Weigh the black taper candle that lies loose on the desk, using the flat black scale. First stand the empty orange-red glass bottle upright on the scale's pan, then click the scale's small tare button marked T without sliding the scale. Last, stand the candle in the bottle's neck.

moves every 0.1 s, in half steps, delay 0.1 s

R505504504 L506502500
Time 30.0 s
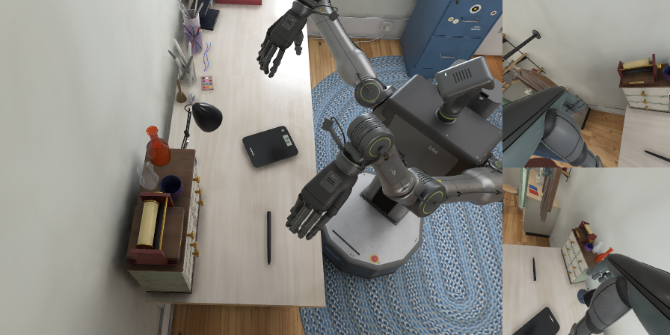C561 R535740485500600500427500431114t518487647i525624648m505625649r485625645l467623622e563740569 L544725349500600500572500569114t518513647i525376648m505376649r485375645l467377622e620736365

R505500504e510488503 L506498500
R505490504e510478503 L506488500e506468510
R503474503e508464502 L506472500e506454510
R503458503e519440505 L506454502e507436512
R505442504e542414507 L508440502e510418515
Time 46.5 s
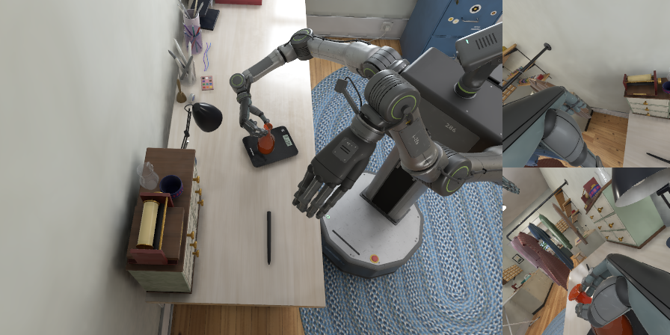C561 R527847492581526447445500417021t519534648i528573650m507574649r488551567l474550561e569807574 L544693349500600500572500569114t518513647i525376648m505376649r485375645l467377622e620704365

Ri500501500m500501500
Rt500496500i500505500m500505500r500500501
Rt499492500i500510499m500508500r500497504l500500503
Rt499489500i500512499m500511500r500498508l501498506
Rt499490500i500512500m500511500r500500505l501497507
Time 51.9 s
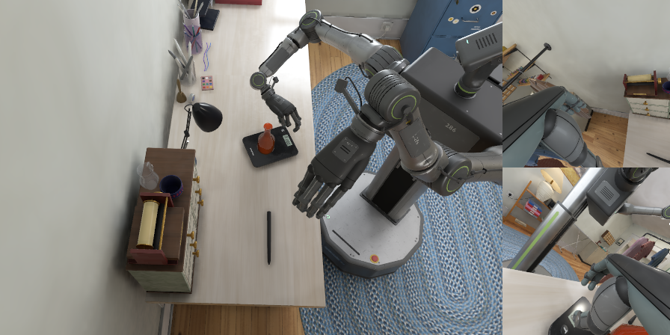C561 R556867510526589464570456444050t518522648i528590650m507590649r488548579l475546571e578795586 L544693349500600500572500569114t518513647i525376648m505376649r485375645l467377622e620704365

R501536498
R501530498
R502524501
R502520501
hold
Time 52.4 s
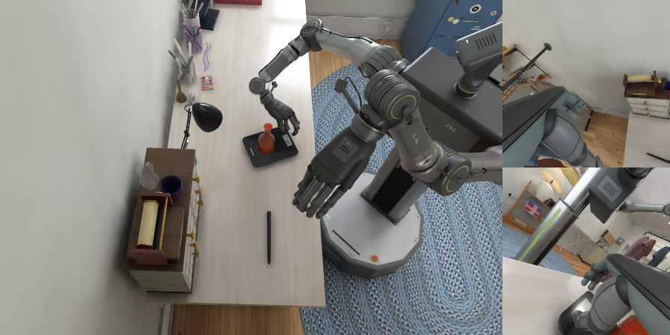C561 R556874510527589464570456444050t518522648i528590650m507590649r488548579l475546571e581803583 L544693349500600500572500569114t518513647i525376648m505376649r485375645l467377622e620704365

R502508499
R504490499t501496501
R503468497500500500500
R504444487501500502500t501495501
R507430469500500506500
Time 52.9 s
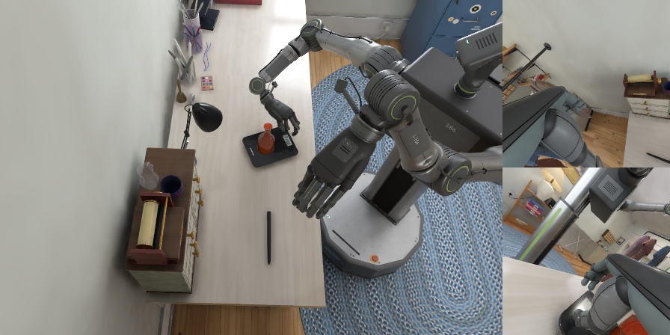C561 R555873510527589464570456444050t518522648i528590650m507590649r488548579l475546571e580802584 L543693349500600500572500569114t518513647i525376648m505376649r485375645l467377622e620704365

R510440432502502515500t499500500
R514460398502504523500t500501500
R512478373501504527500
R511486362499504527500t500501500
R508492359498502522500
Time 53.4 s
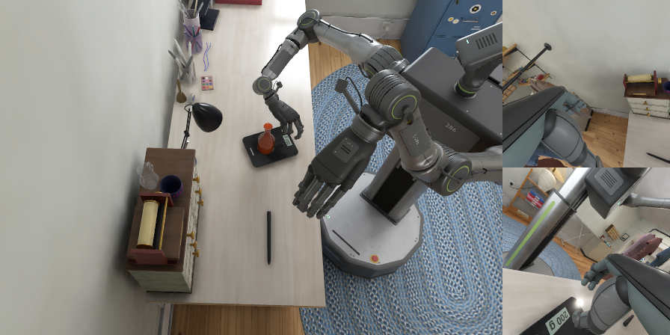C561 R557863493514593466574467442051t518521648i528590650m507590649r488548579l475546571e575797583 L544693349500600500572500569114t518513647i525376648m505376649r485375645l467377622e620704365

R506494358497502520500
R503498362498502516500
R502500372496500513500
R501502397
R502502424496500505500
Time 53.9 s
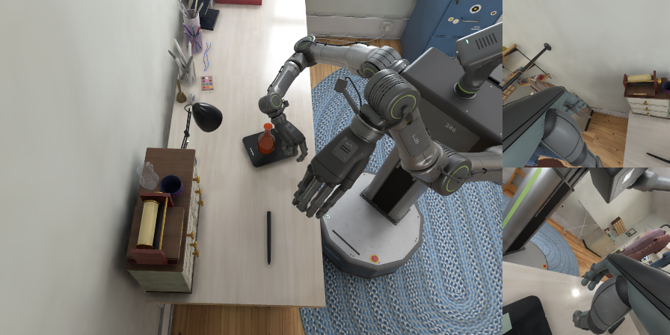C561 R557862468503594466577476441051t518521648i528590650m507590649r488548579l475546571e574818570 L544693349500600500573500569114t518513647i525376648m505376649r485375645l467377622e620704365

R502502457
R501502480
hold
L506502502
hold
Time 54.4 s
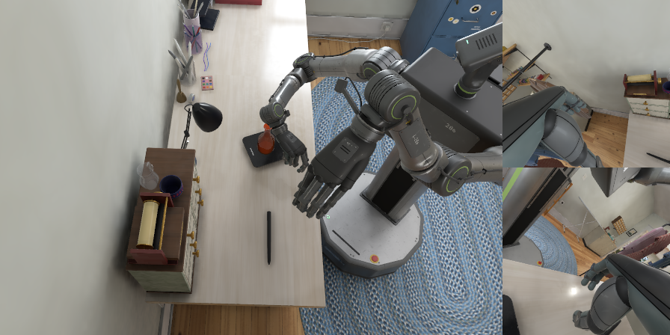C561 R557862458501593464578477442051t518521648i528590650m507590649r488548579l475546571e574828560 L544692349500600500572500569114t518513647i525376648m505376649r485375645l467377622e620704365

hold
Rt500499500i500502500m500499500
Rt500492501i498510501m499490496
Rt500480501i495522501m499471475
Rt500475500i493525500m500464451
Rt500475498i493521498m501475452
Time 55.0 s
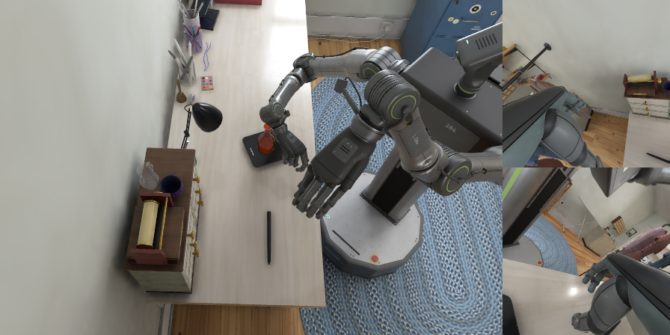C561 R557862458501593464578477442058t518513649i526601651m506576641r488548579l475546571e574828560 L544693349500600500572500569114t518513647i525376648m505376649r485375645l467377622e620704365

Rt500484498i494512497m501494471
Rt500492498m501498490
Ri499503499m500500494
Rm500499495
R502500499t500504501i500499500
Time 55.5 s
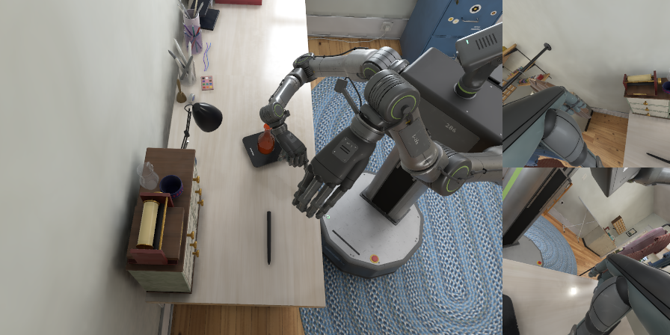C561 R557862458501593464578477442082t518488647i518624648m507551591r488548579l475546571e574828560 L544693349500600500572500569114t518513647i525376648m505376649r485375645l467377622e620704365

R504502487501498502500t500509501i500496501m500500499
R503504466500496506500t500511501i500493501
R500510434501492511500t500511500i500491501
R495516405503488513500t500511500i500490500
R486522386506486514500t500511500i500490500
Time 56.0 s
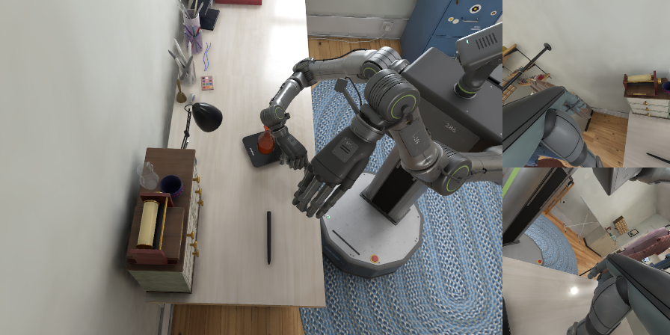C561 R556863451499593464580480444064t518501648i518614649m507552589r488548579l475546571e574837549 L544692349500600500572500569114t518513647i525376648m505376649r485375645l467377622e620704365

R476526375508486515500t500509498i500490500
R464526374509486513500t500510492i500490497
R458528374511484513500t500511484i500489491
R451528377511484511500t501510483i500490486
R449530376513484512500t501506488i501491484
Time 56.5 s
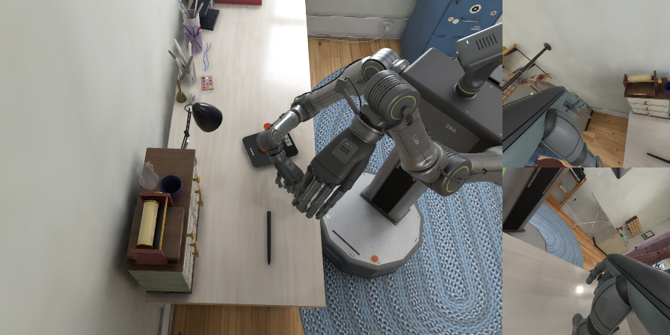C561 R551868429494595468587489451040t518517640i518598645m507552589r488548579l475546571e573849518 L543693349500600500572500569114t518513647i525376648m505376649r485375645l467377622e620704365

R447528377514484510500t501506495i501491490
R447528377514482508500t501506498i502491495
R447524377517482507500t500506500i501491499
R447522376519480507500t501507500
R452518379519480507500t499497500i500499499m500500499
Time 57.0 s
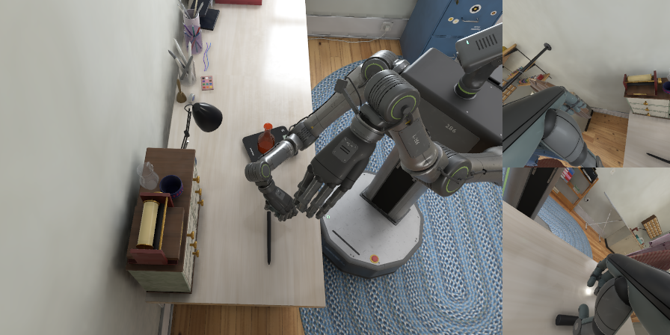C561 R538875401493597478593499463020t520529628i520581630m507552589r488548579l475546571e565846475 L543693349500600500572500569114t518513647i525376648m505376649r485375645l467377622e619704365

R460512383519480505500t500497500i500499500m500501500
R468506392519480505500t500499500
R477498402520480503500t501504500
R487494411520480503500t501505500
R495492422518480503500t500502499i500496499m500500499r500500499
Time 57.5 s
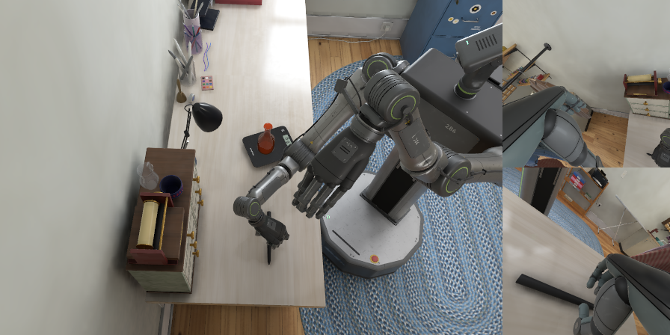C561 R530877378493599491597505478018t520530628i520580630m507552588r488548579l475546571e559829445 L543693349500600500572500569114t518513647i525376648m505376649r485375645l467377622e619704365

R499490435516482502500t500499500i500499500m500499500r499500500
R504490454512486501500t500499500
R503492474t500502500m500500501
hold
Rr501500500
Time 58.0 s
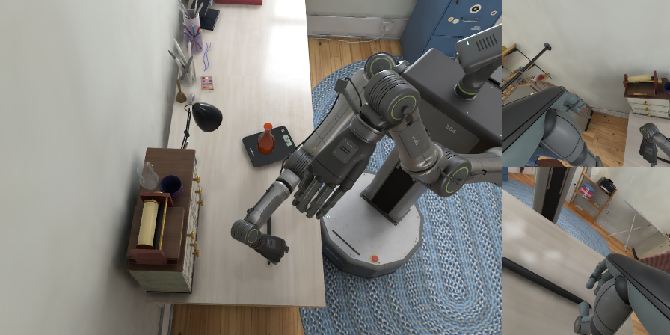C561 R530876368493600500599507489016t520531628i520578630m507551588r488548579l475546571e558816431 L544693349500600500572500569114t518513647i525376648m505376649r485375645l467377622e619704366

hold
hold
R504514501
R506530502
R505546504
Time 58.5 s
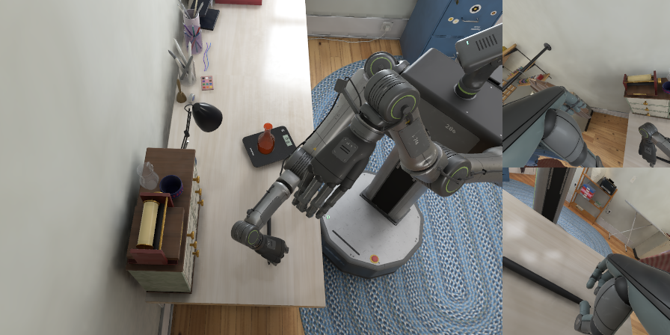C561 R530876367493600500599507489014t520533628i520579630m507552589r489548579l475546571e558815430 L543693349500600500572500569114t518513647i525376648m505376649r485375645l467377622e619704366

R505552504502500501500
R503548503
R504540501
R502532501
R503524503
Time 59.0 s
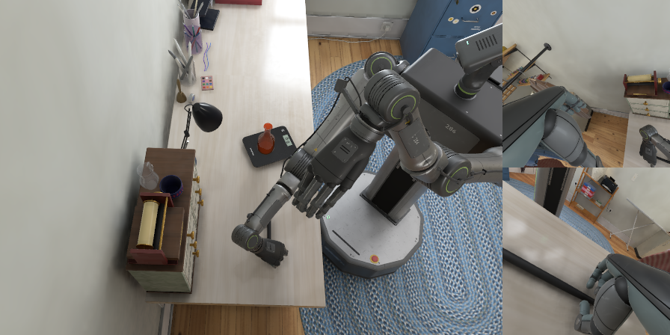C561 R530885368493600501599507489014t520533628i520579630m507552589r489548579l475546571e558813428 L543693349500600500572500569114t518513647i525376648m505376649r485375645l467377622e619704366

hold
hold
R501508502i500501501
hold
hold
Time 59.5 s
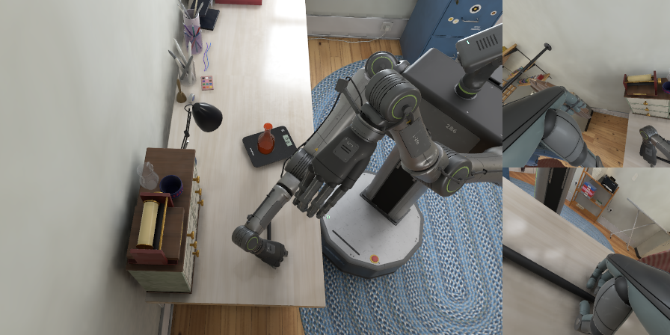C561 R531888368493600501599507489014t520533628i521578628m507552589r489548579l475546571e557811427 L544692349500600500572500569114t518513647i525376648m505376649r485375645l467377622e619704366

Ri499502502
R501506504t501503500i500498501
R501504504t500505500i500497501
R501502502i500496501
Rt500503500i500496501
Ri500496501
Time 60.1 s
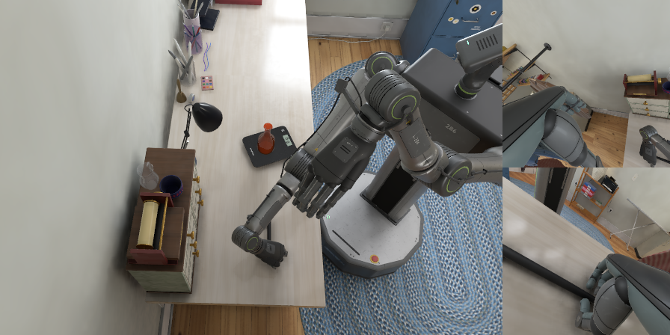C561 R531888368493600501599507489009t520537628i521576629m507552589r489548579l475546571e557811427 L544693349500600500572500569114t518513647i525376648m505376649r485375645l467377622e619704366

Rt500501500i500496501
Rt500501500i500496500
Rt500502500i501495500
Rt500503500i501495500
Rt500503500i500496500
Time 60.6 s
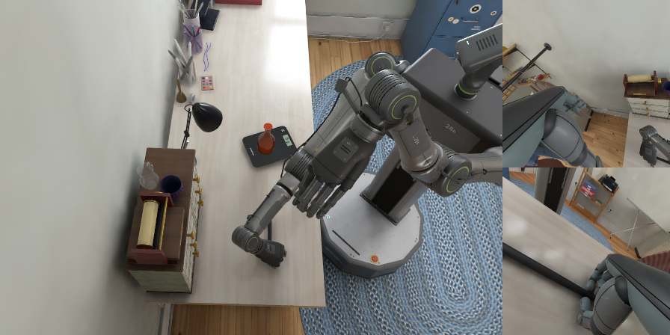C561 R530888368493600501599507489004t521539628i521571629m507552589r489548579l475546571e558812427 L544692349500600500572500569114t518513647i525376648m505376649r485375645l467377622e619704366

Rt499500500i500499501
Rt500502498i500498499m500500499r500500499
Rt501506496i501494497m500500496r500500497l500500497
Rt502509495i502492495r500500496l501500497
Rm500500496l501501497
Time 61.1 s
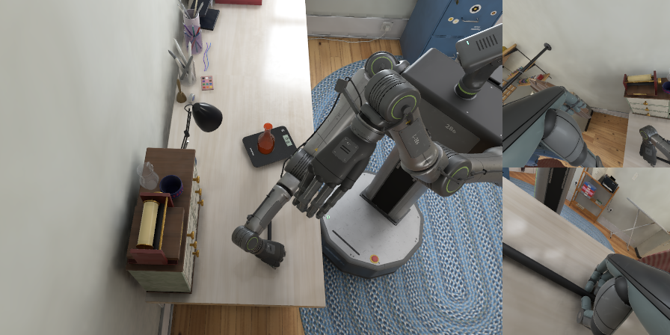C561 R530888368493600501599507489001t520541627i522568629m507552587r489548577l475546570e558812427 L544692349500600500572500569114t518513647i525376648m505376649r485375645l467377622e619704366

Rt501509497i501492497m500500496r500500497l501501497
Rm500500496r500500497l501501497
Rm500500496r499500497l500500497
Rm500500496r499500497l500500497
Ri502492496m500500496r500501497l500500497
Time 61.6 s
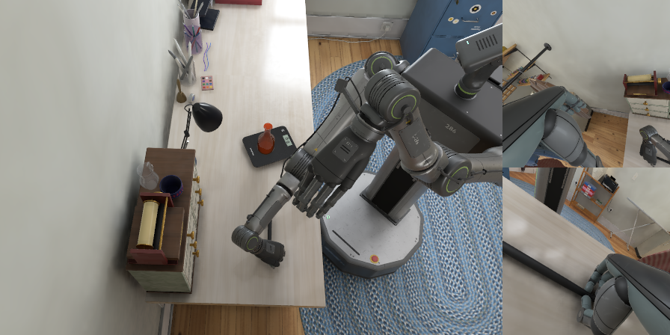C561 R530888368493600501599507489000t521542627i522567629m508552581r489548572l475547565e558812427 L544692349500600500572500569114t518513647i525376648m505376649r485375645l467377622e619704366

R501500502498502499500
R495492505494506500500m500501497r500501497l500501498
R487482509487512501500
R476468512481518503500
R469456514474524503500m500501499r499502499l500501499
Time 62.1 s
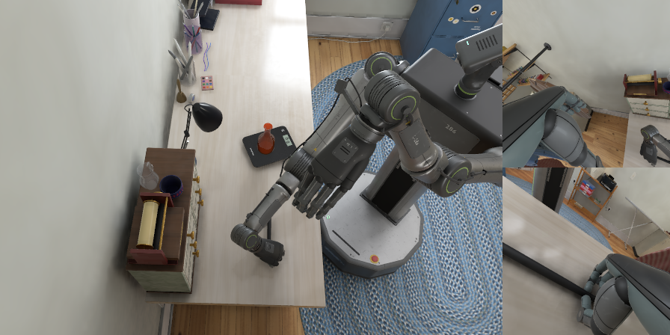C561 R529887368493600499599507486000t521543627i523567629m508553575r489549568l475548561e557815430 L544693349500600500572500569114t518513647i525376648m505376649r485375645l467377622e619704366

R462448519469528506500
R458444524465530507500
R461444529462532508500
R464444534462532510500
R467446539463534513500
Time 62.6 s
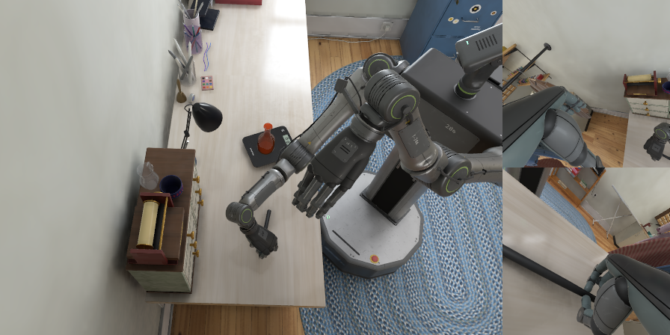C561 R520875371486596477593505464000t521543627i523567629m508554574r488550567l474549560e556831453 L543693349500600500572500569114t518513647i525376648m505376649r485375645l467377622e619704366

R469446543463534513500
R473448544465534515500
R478450548465532515500
R484452550466532520500
R488454553468532520500
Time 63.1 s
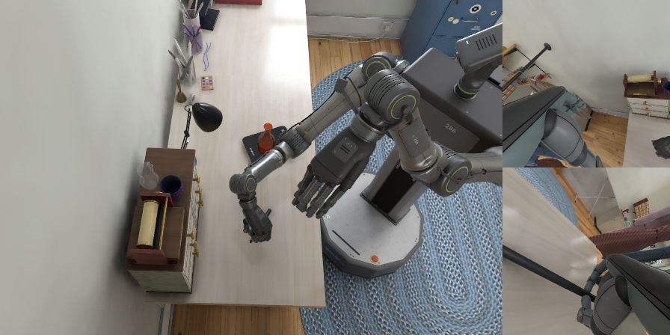C561 R513865379471587461582503443000t521543627i523567629m508554574r488550567l474549560e557839472 L543692349500600500573500569114t518513647i525376648m505376649r485375645l467377622e619704365

R493456554467534522500
R499458556468534524500
R507462556470534525500
R512464555472532527500
R516466554474532528500
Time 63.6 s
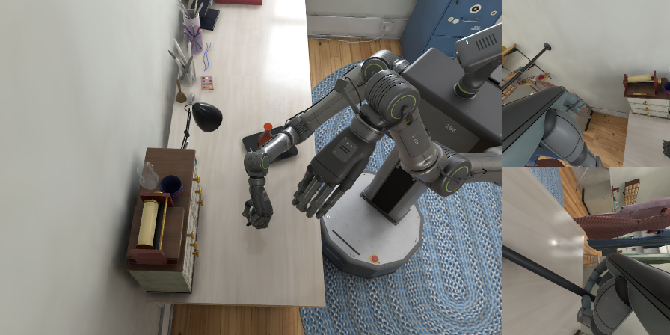C561 R510855390448572453566499425000t521543627i523567629m508554574r488550567l474549560e564847494 L543692349500600500572500569114t518513647i525376648m505376649r485375645l467377622e620704365

R521468551473534530500
R528472549474534532500
R534474549476534533500
R539478546478534533500
R542478543480534534500
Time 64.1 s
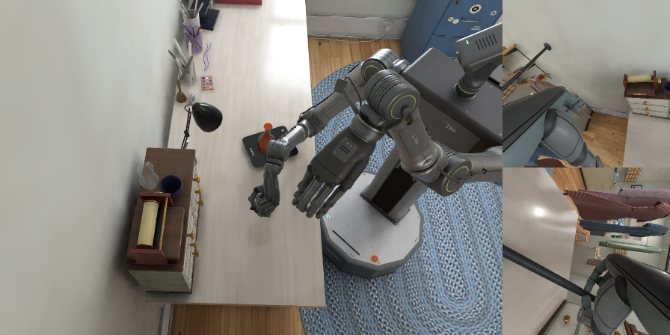C561 R514847402423548458546496411000t521543627i523567629m508554574r488550567l474549560e587858508 L544693349500600500573500569114t518513647i525376648m505376649r485375645l467377622e620704365

R544478537482534535500
R540472534485532533500
R531464523489524524500
R519456514
R509464505
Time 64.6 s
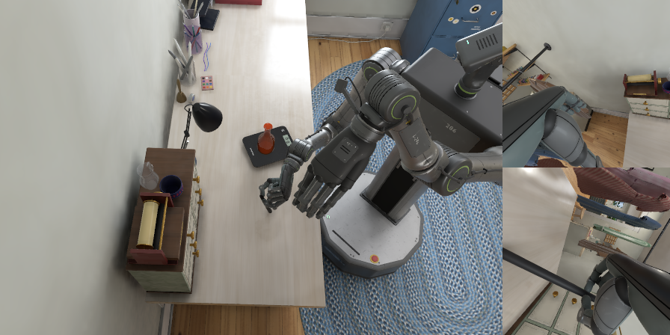C561 R520841409409528471529493404000t521543627i523567629m508554574r488550567l474549560e610863506 L544693349500600500572500569114t518513647i525376648m505376649r485375645l467377622e620703365

hold
hold
Rt502508497i501491495r500501499l500501500
hold
hold
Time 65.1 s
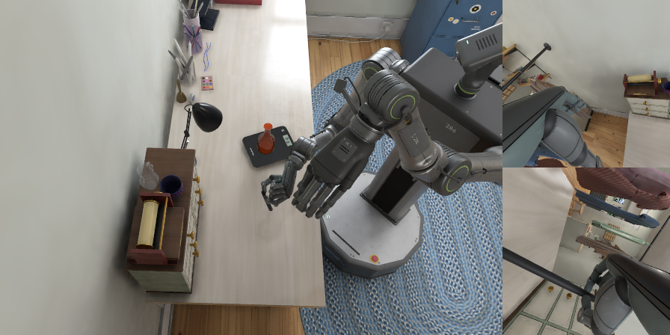C561 R521836410407525473526493404000t521543627i523567629m508554574r488551567l474549560e610864505 L543693349500600500573500569114t518513647i525376648m505376649r485375645l467377622e619703366

R502500501
hold
R502496501 L506498502
R502486499e491484495 L506488502e505472505
R502472499e491470495 L508474500e505458505
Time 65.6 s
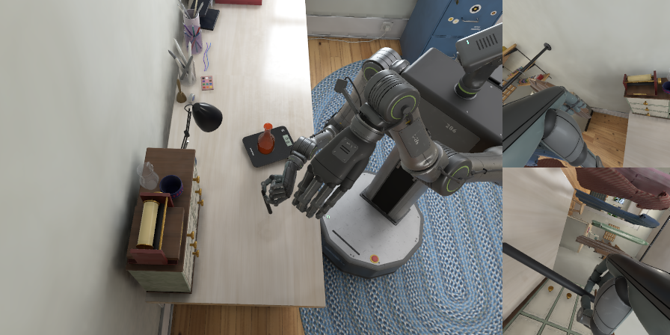C561 R521836410407525473526493404000t522542628i523567629m508554574r488551566l474550560e610863505 L543692349500600500572500569114t518513647i525376648m505376649r485375645l467377622e620703366

R504458499e493454496 L508458500e505444504
R504448501e488448497 L508448500e508428508
R504436501e481444495 L506436500e512412516
R502436501e481444495 L506438502e512414516
R502440501e483444495 L506442502e509420511
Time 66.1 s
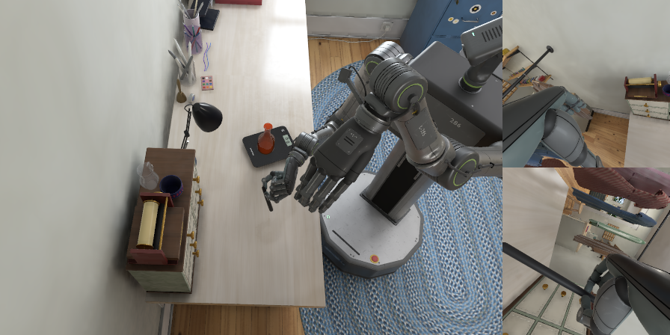C561 R521826410407525473526493404000t522542628i523567629m508554574r488551566l474550560e609853505 L544682349500600500573500569114t518513647i525376648m505376649r485375645l467377622e620691366

R502446499e489444495 L506448502e506430508
R502446499e491444495 L506448500e505430505
R502444499e491442495 L506448500e505430505
R504442501e488442497 L506444500e508424508
R504444501e490442497 L508446500e506428508
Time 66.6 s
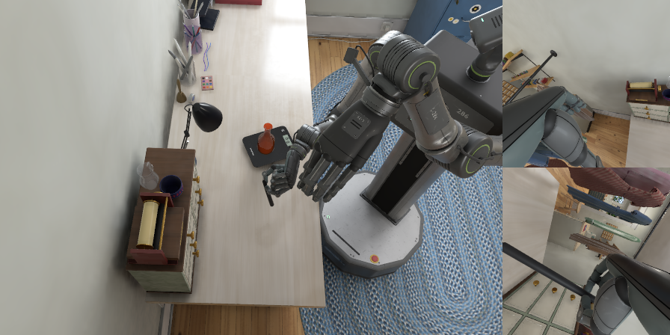C561 R521814410407525473526493404000t522542628i523567629m508554574r488551566l474550560e609841504 L543670349500600500572500569114t518513647i525376648m505376649r485375645l467377622e620679366

R504444501e488442497 L508444502e508424508
R504446499e489442495 L508446500e507430506
R502444499e489442495 L506446500e506428508
R502442499e487442494 L506446500e506426508
R502442501e487442496 L506446500e506426508
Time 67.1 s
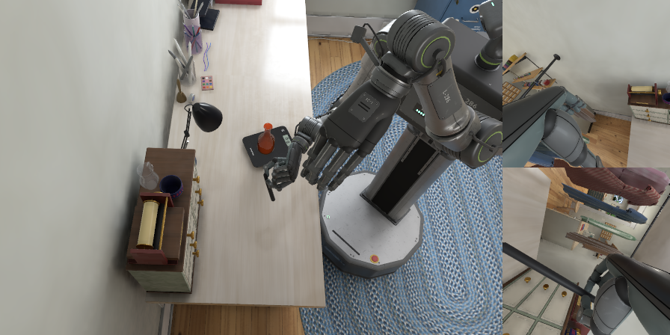C561 R521803410407526473526493404000t522542628i523567629m508554574r488551566l474550560e609832504 L543659349500600500573500569114t518513647i525376648m505376649r485375645l467377622e620670366

R504444501e488442497 L508446502e506428508
R504450501e492444498 L508450502e503436505
R504458499e499444498 L508460502e499448498
R504472499e497458497 L506474500e500460500
R502486499
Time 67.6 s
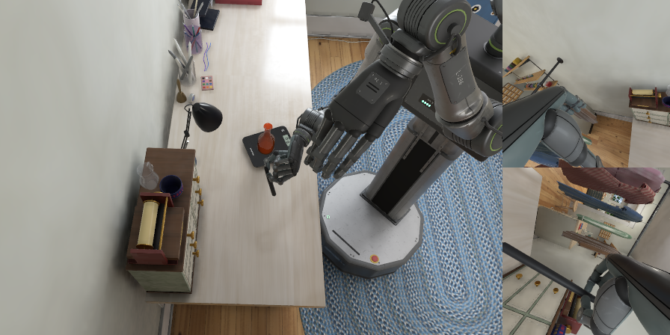C561 R521792410407525473526493404000t522542628i523567629m508554574r488551566l474550560e610820505 L543648350500600500573500569114t518513647i525376648m505376649r485375645l467377622e620659366

hold
R502498501499500502500 L506500500
hold
hold
hold
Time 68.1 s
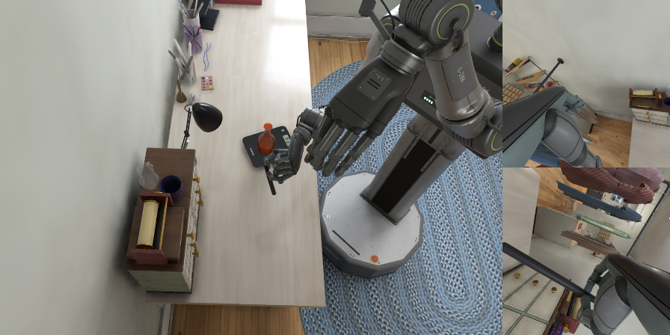C561 R520790410407525473526493404000t522542628i523567629m508554574r488551566l474550560e610817505 L543647349500600500572500569114t518513647i525376648m505376649r485375645l467377622e619657365

R504500501
R502500515500508500500
R501500534501516498500
R500500562501528498500
R499500585502536499500
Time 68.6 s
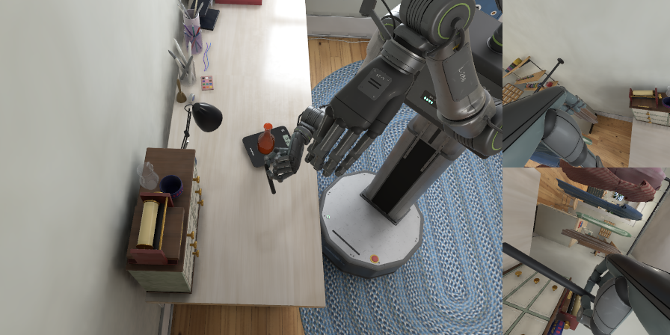C561 R520790413406526477522493403000t522542628i523567629m508554574r488551566l474550560e613818506 L543646349500600500572500569114t518513647i525376648m505376649r485375645l467377622e619657365

R501500602502544499500
R501500608502548501500
R502500613500552500500
R502500613501552498500
R502500613502552499500
